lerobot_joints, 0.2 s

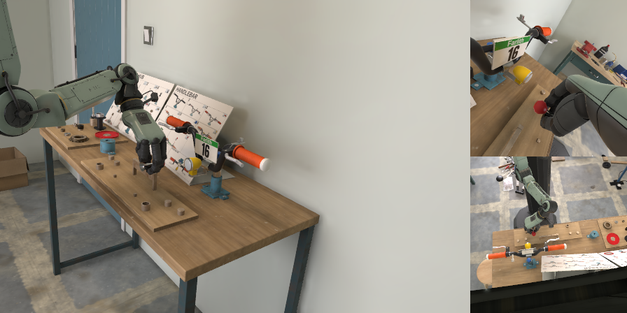R joints -55 0 103 -37 -111 100, 389 232 112, 2 3 -100, 58 -82 -1, 10, tips 19 40 148, 31 68 150, 8 71 149, -13 52 67. Torso joints 794. Base. Camera 450 -727 498, 17 93 -33, 98 -15 11
{"j1.pos": -55.4, "j2.pos": 0.5, "j3.pos": 102.7, "j4.pos": -37.3, "j5.pos": -110.7, "j6.pos": 99.7, "grip.pos": 9, "thumb_x.pos": 19.0, "thumb_y.pos": 40.2, "thumb_z.pos": 148.4, "index_x.pos": 30.9, "index_y.pos": 68.0, "index_z.pos": 150.1, "middle_x.pos": 7.5, "middle_y.pos": 71.2, "middle_z.pos": 149.2, "ring_x.pos": -13.4, "ring_y.pos": 51.7, "ring_z.pos": 67.0, "t1.pos": 793.7, "forward.pos": 0.0, "left.pos": 0.0, "turn_left.pos": 0.0}

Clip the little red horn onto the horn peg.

{"j1.pos": -51.8, "j2.pos": 3.1, "j3.pos": 104.7, "j4.pos": -39.8, "j5.pos": -110.6, "j6.pos": 92.7, "grip.pos": 0, "thumb_x.pos": 22.0, "thumb_y.pos": 68.7, "thumb_z.pos": 137.4, "index_x.pos": 27.9, "index_y.pos": 54.0, "index_z.pos": 144.6, "middle_x.pos": 7.5, "middle_y.pos": 58.2, "middle_z.pos": 143.7, "ring_x.pos": -13.3, "ring_y.pos": 50.9, "ring_z.pos": 67.6, "t1.pos": 793.7, "forward.pos": 0.0, "left.pos": 0.0, "turn_left.pos": 0.0}
